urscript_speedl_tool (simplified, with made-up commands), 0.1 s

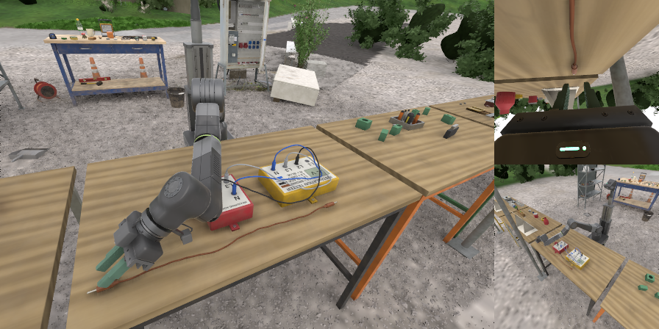R -257 454 257, -67 60 -43, 53 0 -85, 28. Base. Camera 506, 3 56 83, 100 -6 0

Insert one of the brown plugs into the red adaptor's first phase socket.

speedl(in_tool([0.069, 0.003, 0.058, 0.06, -0.06, -0.03]), a=5)
rq_move(191)
set_base([0.000, 0.000, 0.00])
